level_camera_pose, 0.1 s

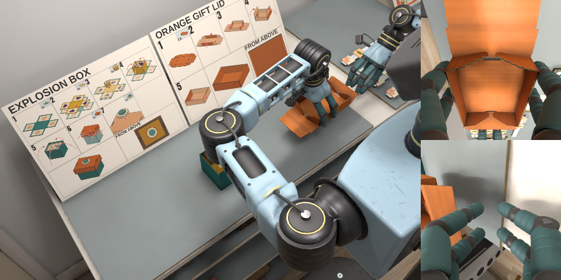R 360 959 894, -54 74 -40, 59 67 45, 15, tips 18 -16 131, 19 16 131, -19 15 131, -19 -15 131. L 217 920 787, 16 98 14, -60 -2 80, 94, tips 19 56 133, 19 -54 134, -19 -52 133, -19 55 134. Base. Camera 1870, -6 80 60, 100 8 0
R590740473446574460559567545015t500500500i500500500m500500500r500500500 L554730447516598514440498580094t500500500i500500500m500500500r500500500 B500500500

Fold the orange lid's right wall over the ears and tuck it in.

R587742471446574460559567545015t500500501r500499500 L555715447516598513440499580079t500489502i499518502m499521501r499479502
